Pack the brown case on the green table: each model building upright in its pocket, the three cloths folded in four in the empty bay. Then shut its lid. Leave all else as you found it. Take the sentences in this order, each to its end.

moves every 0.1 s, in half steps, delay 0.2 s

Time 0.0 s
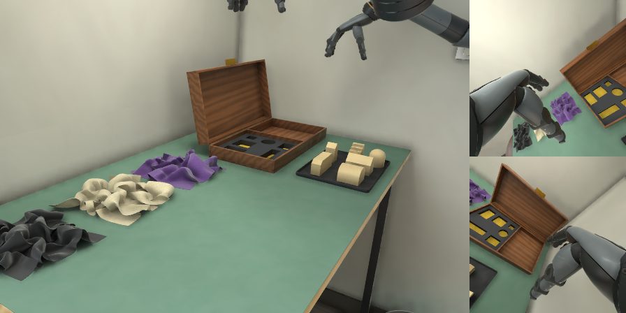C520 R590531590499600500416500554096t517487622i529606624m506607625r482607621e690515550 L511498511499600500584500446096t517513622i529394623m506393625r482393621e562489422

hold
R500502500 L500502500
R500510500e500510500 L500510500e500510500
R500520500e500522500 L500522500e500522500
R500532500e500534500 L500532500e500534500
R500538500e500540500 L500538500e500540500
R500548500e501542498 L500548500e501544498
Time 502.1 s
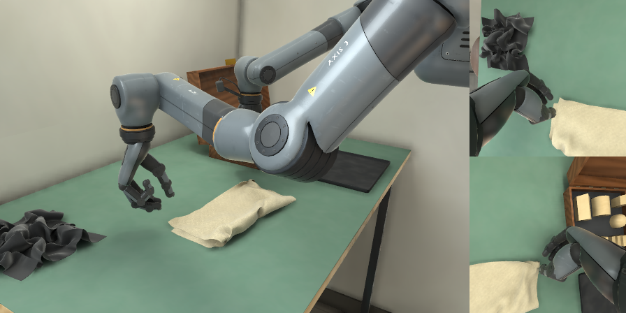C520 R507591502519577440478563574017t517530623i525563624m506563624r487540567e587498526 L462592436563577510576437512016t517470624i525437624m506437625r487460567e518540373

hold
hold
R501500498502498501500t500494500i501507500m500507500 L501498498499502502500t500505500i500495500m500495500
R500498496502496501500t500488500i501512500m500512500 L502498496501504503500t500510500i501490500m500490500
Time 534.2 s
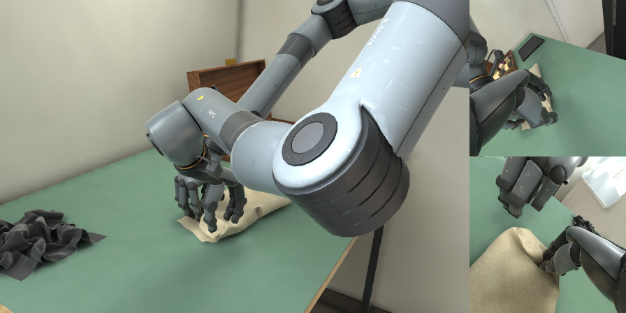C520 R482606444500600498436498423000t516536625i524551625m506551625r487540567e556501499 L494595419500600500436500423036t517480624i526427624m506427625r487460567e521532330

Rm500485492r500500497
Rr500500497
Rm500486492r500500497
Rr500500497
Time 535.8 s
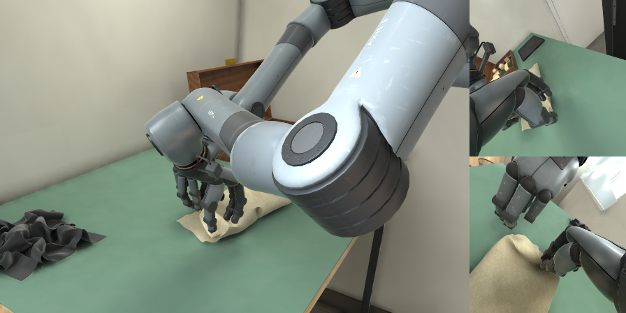C520 R481599444500600498436498423000t516537624i524550625m506550625r486543556e555495501 L493595419500600500436500423036t517480624i526427624m506427625r487460567e521532330

hold
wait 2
R500500500 L501502507500502500500
R500500500500496500500 L500504513500504500500
R498502499500494500500 L501508521500506500500
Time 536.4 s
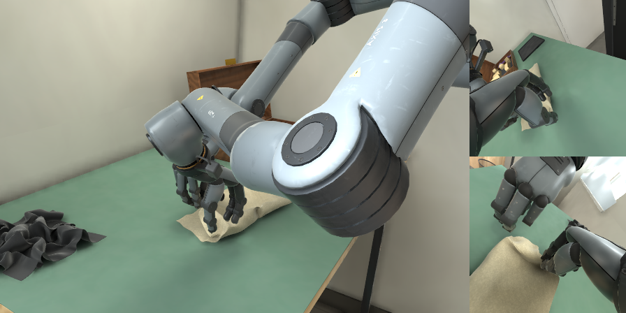C520 R481598443500600498436499423000t516537624i524550625m506550625r486543556e555494501 L493595420500600500436500423036t516480624i526427624m506427625r487460567e521532330

R497502501500494500500 L501510527499508502500
R497502501502494501500 L502512529499508502500
R500502500502494501500 L501514525500508500500
R499502497501492498500 L503518521500506500500
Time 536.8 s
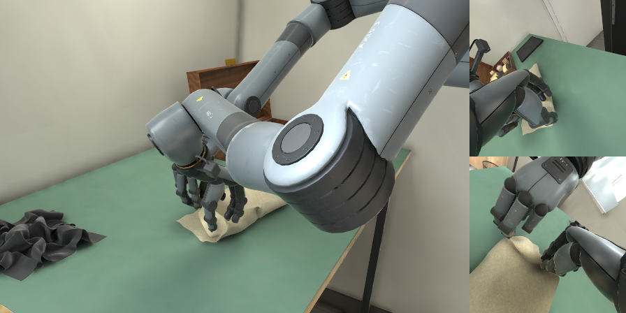C520 R481598443500600498439498421000t516537624i524550625m506550625r486543556e555496501 L494597424500600499432500426036t516480624i526427624m506427625r487460567e519533334

R498500499501492498500 L501522516
R497502501502492501500 L502526510
R497502501502494501500 L502526505
R498500499500496500500 L501522503
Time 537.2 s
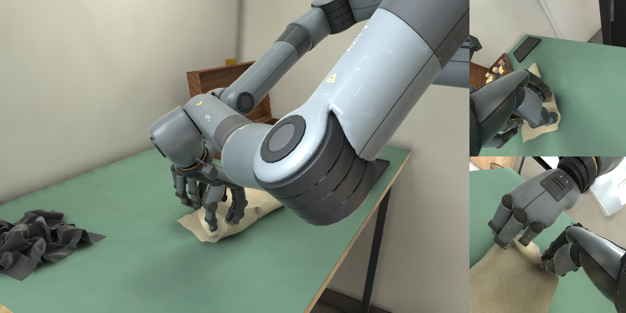C520 R480599443500600499443499418000t516537624i524550625m506550625r486543556e556499501 L494601428500600499429499429036t516480624i526427624m506427625r487460567e517535340

R500500500500496500500 L501516503502502501500
L502510501
L500504500500500500500
R500500500 L500500500
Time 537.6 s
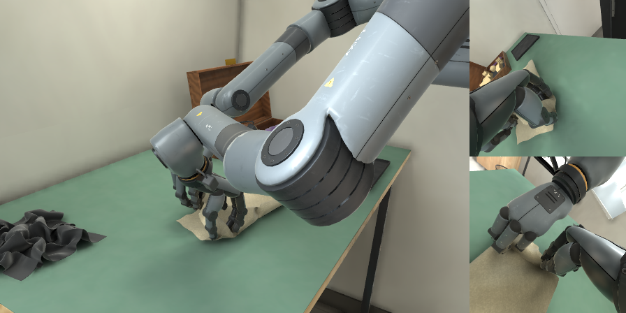C520 R480599443500600499446499416000t516537624i524550625m506550625r486543556e556500500 L494606429500600499429499429036t517480624i526427624m506427625r487460567e518536341

hold
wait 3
L501502498
L501504498
L500504500
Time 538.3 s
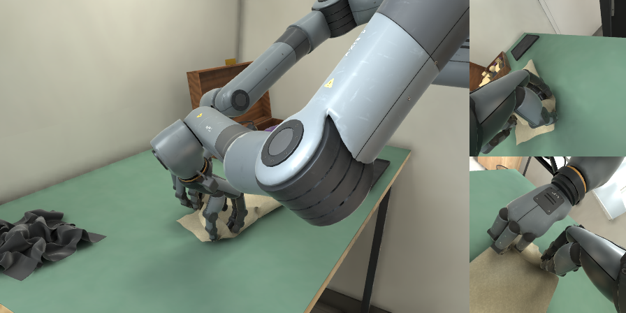C520 R480599443500600499447499416000t516537624i524550625m506550625r486543556e556501500 L494606429500600499429499429036t517480624i526427624m506427625r487460567e518536342

L500504500
L500504500
L500504500
L500504500
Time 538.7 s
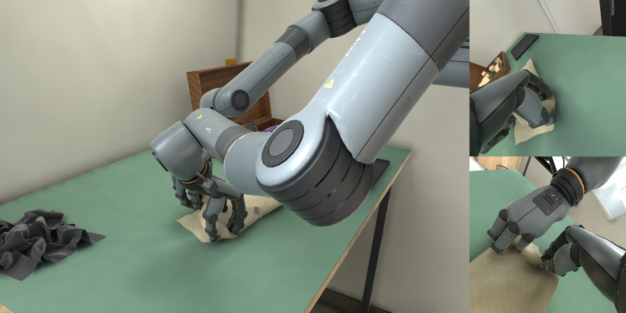C520 R480599443500600499447499416000t516537624i524550625m506550625r486543556e556501500 L494607429500600499429499429036t517480624i526427624m506427625r487460567e518537342

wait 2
Lt500494500i500504500m500505500
hold
Lt500494500i500504500m500505500
Lt500494500i500505500m500505500
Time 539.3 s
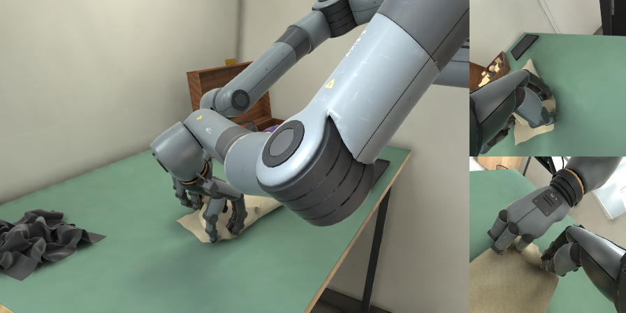C520 R480599443500600499446499416000t516537624i524550625m506550625r486543556e556501500 L494607429500600500429499429033t517479624i526428625m506429625r487460567e518537342

Lt500493499m500505500
Lt500498499i500505500m500505500
Li500505500m500505500
L502502501i500505500m500505500
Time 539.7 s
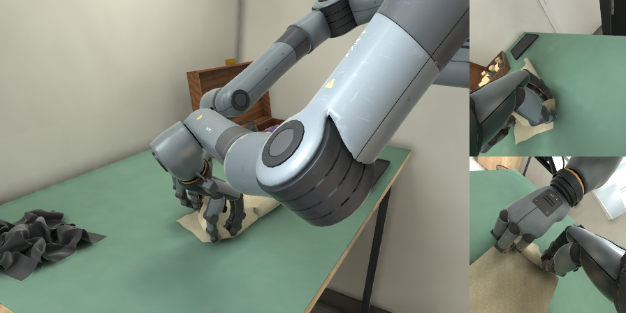C520 R480599443500600499447499416000t516537624i524550625m506550625r486543556e556501500 L494607429499600499429499429025t516475624i525433625m506435625r487460567e518537342

Li499505500m500505500
Li499506500m500505500
L499504497i499506500m500505500
Li499507499m500505500
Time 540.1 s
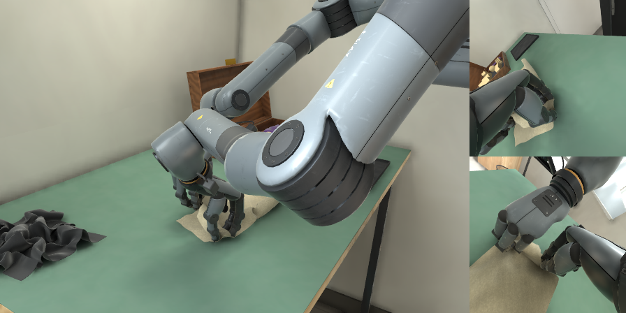C520 R480599443500600499446499416000t516537624i524550625m506550625r486543556e556501500 L494607430500600500429499430020t516475623i525438625m506441625r487460567e518537342

Li500503499m500505500
Lm500506500
Lm500506499
Lm500506500
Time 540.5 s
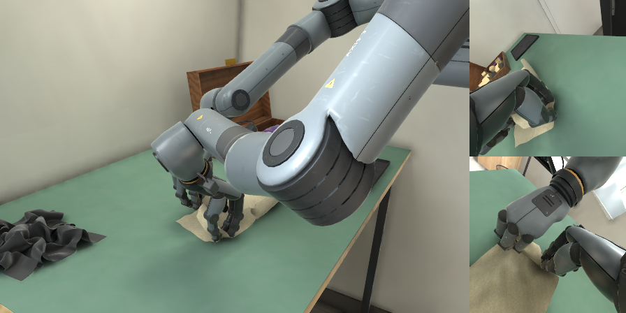C520 R480599443500600499446499416000t516537624i524550625m506550625r486543556e556501500 L494607430500600500429500429015t516475623i525441625m506447625r487460567e518537342

Lt501488498i499507498m500504497r500500499
Lt502477494i499512496m500508495r500500497
Lt503470490i499515494m500511492
Li499511495m500510494r500500497
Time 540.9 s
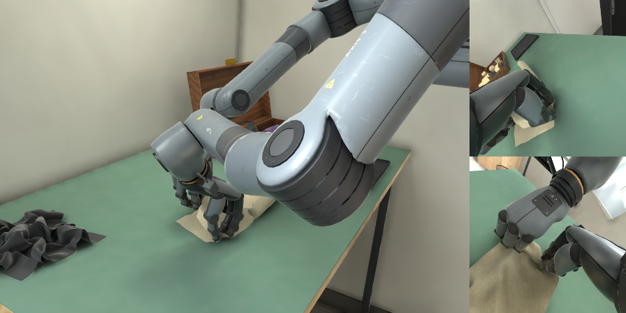C520 R480599443500600499446499416000t516537624i524550625m506550625r486543556e556501500 L494607429500600500429499429007t517471623i524445624m506452624r487460566e518537342

Li499510496m500511494r500500497
Lt503478491r500500497
Lt503477491i499511496m500512494r500500497
L500504500r500500497
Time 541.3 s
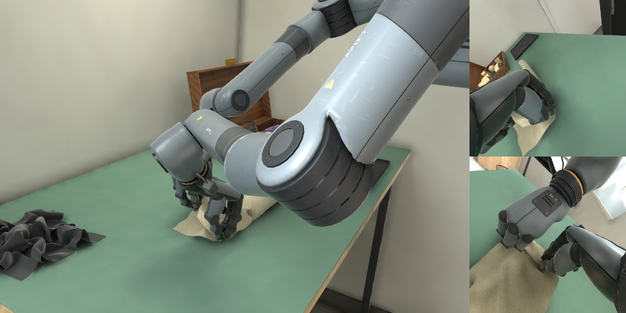C520 R480599443500600499447499416000t516537624i524550625m506550625r486543556e556501500 L494608429499600499429499429000t517465622i524450623m506453623r487460562e518537342

Lt503476490i499511495m500513493
Li499512495r500499498
Lt503475490r500499498
L500502500
Li499512495r500499499
